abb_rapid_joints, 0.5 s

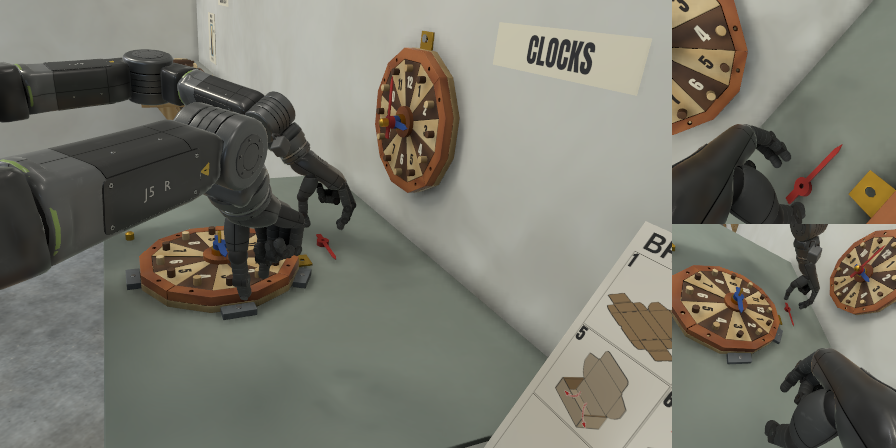R joints 131 75 -120 120 106 -54 -10, 414 -259 124, 0 0 -100, 64 77 0, 23, tips 15 20 125, 15 73 125, 7 43 74, -10 40 66, -21 39 60. L joints 98 24 -99 80 67 -56 50, 625 55 50, 0 0 -100, -96 27 0, 50, tips 15 -14 124, 24 -79 125, 6 -79 125, -10 -40 66, -21 -39 60. Torso joints 247. Base. Camera 274 -843 455, 36 85 -39, 93 -37 5
T_ROB_R: MoveAbsJ [130.9,75.3,-120.0,119.8,106.1,-53.8,-10.1], vmax, fine, tool0;
T_ROB_R: g_MoveTo 22.6;
T_ROB_R: Set_thumb [15.0,20.4,124.5];
T_ROB_R: Set_index [15.2,73.1,125.4];
T_ROB_R: Set_middle [6.6,43.1,74.2];
T_ROB_R: Set_ring [-9.6,40.0,65.7];
T_ROB_R: Set_little [-21.2,38.8,59.7];
T_ROB_L: MoveAbsJ [98.3,23.6,-99.0,79.7,67.0,-56.3,49.6], vmax, fine, tool0;
T_ROB_L: g_MoveTo 49.6;
T_ROB_L: Set_thumb [14.9,-14.4,124.4];
T_ROB_L: Set_index [23.8,-78.9,125.2];
T_ROB_L: Set_middle [6.2,-79.2,125.4];
T_ROB_L: Set_ring [-9.7,-40.4,65.5];
T_ROB_L: Set_little [-21.4,-39.0,59.6];
Set_torso [247.3];
Set_base [0.0,0.0,0.0];

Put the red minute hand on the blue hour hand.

T_ROB_R: g_MoveTo 22.8;
T_ROB_R: Set_thumb [15.1,20.6,124.5];
T_ROB_R: Set_index [15.3,73.5,125.4];
T_ROB_R: Set_middle [6.6,43.6,73.4];
T_ROB_R: Set_ring [-9.6,40.2,65.5];
T_ROB_R: Set_little [-20.9,38.7,59.7];
T_ROB_L: MoveAbsJ [95.4,23.2,-99.8,79.3,63.9,-54.6,51.7], vmax, fine, tool0;
T_ROB_L: g_MoveTo 34.1;
T_ROB_L: Set_thumb [15.0,-22.1,124.4];
T_ROB_L: Set_index [23.8,-69.8,125.2];
T_ROB_L: Set_middle [6.1,-70.1,125.4];
T_ROB_L: Set_ring [-9.7,-40.4,65.4];
T_ROB_L: Set_little [-21.0,-39.3,59.2];
